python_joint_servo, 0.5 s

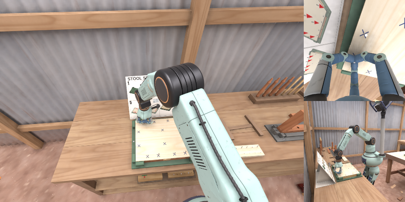R joints -21 52 86 -3 37 -147, 525 205 831, 1 0 -100, -98 18 0, 0, tips 0 -6 131, 5 3 131, -6 4 131. Torso joints 313. Base. Head -5 48. Camera 46 203 1564, 67 -6 -74, -9 -100 0
arm.servo_j([-0.363, 0.916, 1.498, -0.050, 0.645, -2.563])
arm.gripper.move(0.000)
arm.move_thumb(0.000, -0.006, 0.131)
arm.move_index(0.005, 0.003, 0.131)
arm.move_middle(-0.006, 0.004, 0.131)
torso.move(0.313)
base.move(0.000, 0.000, 0.000)
head.move(-0.086, 0.839)

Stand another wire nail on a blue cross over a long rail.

arm.servo_j([-0.363, 0.942, 1.484, -0.053, 0.638, -2.560])
arm.gripper.move(0.016)
arm.move_thumb(0.000, 0.011, 0.116)
arm.move_index(-0.018, -0.010, 0.107)
arm.move_middle(0.016, -0.010, 0.107)
torso.move(0.312)
